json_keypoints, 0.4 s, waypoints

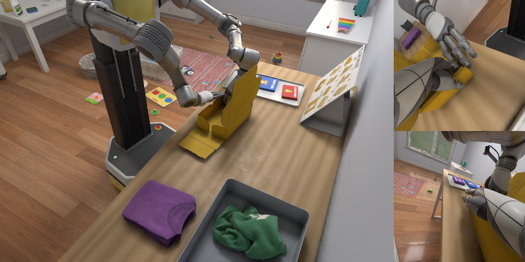R 437 97 778, -18 28 -94, 20 95 25, 38, tips 30 105 101, 29 152 109, 4 166 110, -20 162 96. L 533 217 793, 4 22 -97, 12 97 22, 4, tips 20 -58 133, 26 -79 131, 5 -76 137, -15 -70 130. Base. Camera 1130 -756 1633, -48 55 -68, 75 66 0
{"right": {"points": [459.0, 62.8, 890.5, 431.5, 69.5, 770.4, 443.3, 124.4, 784.7], "thumb": [30.4, 104.6, 101.1], "index": [28.6, 151.7, 108.8], "middle": [3.6, 165.7, 110.5], "ring": [-19.9, 161.6, 95.5]}, "left": {"points": [529.0, 190.1, 910.1, 534.8, 228.3, 795.9, 531.9, 205.1, 790.5], "thumb": [19.8, -57.6, 132.7], "index": [26.3, -79.4, 130.9], "middle": [5.1, -76.4, 136.9], "ring": [-14.8, -69.9, 130.1]}, "base": [0.0, 0.0, 0.000]}

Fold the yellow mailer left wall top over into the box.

{"right": {"points": [462.2, 70.1, 890.8, 433.0, 72.8, 770.8, 444.3, 129.1, 783.8], "thumb": [30.9, 104.7, 101.5], "index": [29.0, 154.1, 104.9], "middle": [2.6, 166.7, 108.1], "ring": [-21.3, 158.4, 101.0]}, "left": {"points": [528.3, 187.9, 897.5, 533.1, 227.8, 784.0, 530.9, 208.6, 778.9], "thumb": [26.1, -88.5, 116.0], "index": [24.6, -68.4, 128.6], "middle": [5.3, -64.5, 133.8], "ring": [-12.6, -59.8, 126.9]}}
